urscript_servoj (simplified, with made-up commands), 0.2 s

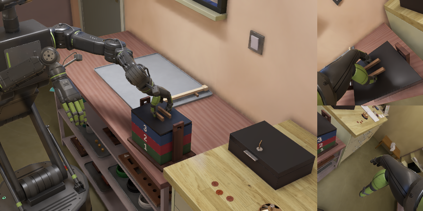R joints 93 18 -70 89 -123 96 -117, 560 -29 274, 0 0 -100, 100 0 0, 96, tips 15 -12 123, 21 106 124, 4 106 125, -13 107 122, -28 104 102. L joints 91 19 -81 43 47 -105 101, 653 307 185, 1 0 -100, -10 -99 0, 40, tips 15 -18 124, 23 -73 126, 6 -73 125, -10 -43 56, -22 -42 51. Torso joints 366. Base. Camera 1710 -621 1108, -64 55 -54, 65 76 0
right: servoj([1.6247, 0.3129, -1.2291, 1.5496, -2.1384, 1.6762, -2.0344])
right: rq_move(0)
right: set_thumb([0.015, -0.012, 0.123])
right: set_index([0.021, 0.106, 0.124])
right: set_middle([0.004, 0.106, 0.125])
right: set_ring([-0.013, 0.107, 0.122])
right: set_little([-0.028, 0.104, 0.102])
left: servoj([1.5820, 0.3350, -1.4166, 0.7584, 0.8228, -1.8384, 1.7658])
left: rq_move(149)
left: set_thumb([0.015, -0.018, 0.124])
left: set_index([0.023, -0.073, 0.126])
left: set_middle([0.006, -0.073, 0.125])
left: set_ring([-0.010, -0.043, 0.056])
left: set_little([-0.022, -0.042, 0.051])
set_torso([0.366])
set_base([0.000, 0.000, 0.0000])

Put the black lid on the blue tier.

right: servoj([1.6247, 0.3133, -1.2289, 1.5507, -2.1383, 1.6765, -2.0340])
left: servoj([1.5751, 0.3370, -1.4148, 0.7635, 0.8205, -1.8366, 1.7710])
left: rq_move(189)
left: set_thumb([0.016, -0.036, 0.120])
left: set_index([0.023, -0.064, 0.124])
left: set_middle([0.006, -0.064, 0.122])
left: set_ring([-0.010, -0.042, 0.056])
set_base([0.000, 0.000, 0.0002])
